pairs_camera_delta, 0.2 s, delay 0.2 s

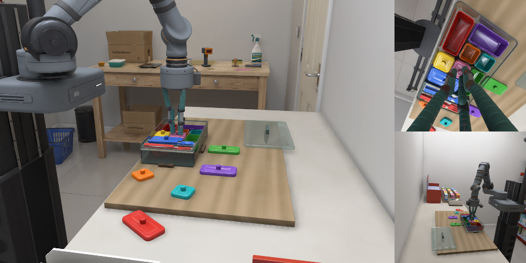R -61 -7 1040, 0 94 33, 48 -29 83, 17. Base. Camera 409, 0 -95 -33

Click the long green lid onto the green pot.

position x=+57 y=-24 z=-22 rotation rx=+0.0 ry=+0.6 rz=+0.1 grip=+4 | base forward=+0 left=+0 turn_left=+0.0
